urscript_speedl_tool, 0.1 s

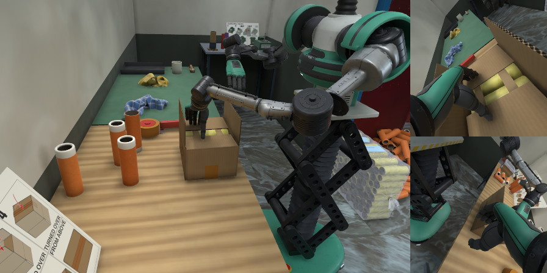R 154 383 1146, 0 100 0, 17 0 -98, 58, tips 15 10 125, 21 84 125, 4 83 125, -13 83 122, -27 85 109. L -2 459 932, -1 100 1, 18 1 -98, 96, tips 15 11 123, 21 -105 124, 4 -107 125, -13 -107 122, -28 -104 102. Base. Camera 599, 2 47 88, 100 -4 0

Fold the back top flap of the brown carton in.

speedl(in_tool([-0.021, 0.171, 0.001, 0.00, 0.00, 0.00]), a=5) # right
rq_move(101) # right
set_thumb([0.000, 0.000, 0.000]) # right
set_index([0.000, 0.000, 0.000]) # right
set_middle([0.000, 0.000, 0.000]) # right
set_ring([0.000, 0.000, 0.000]) # right
set_little([0.000, 0.000, 0.000]) # right
speedl(in_tool([0.000, 0.000, 0.000, 0.00, 0.00, 0.00]), a=5) # left
rq_move(0) # left
set_thumb([0.000, 0.000, 0.000]) # left
set_index([0.000, 0.000, 0.000]) # left
set_middle([0.000, 0.000, 0.000]) # left
set_ring([0.000, 0.000, 0.000]) # left
set_little([0.000, 0.000, 0.000]) # left
set_base([0.000, 0.000, 0.00])
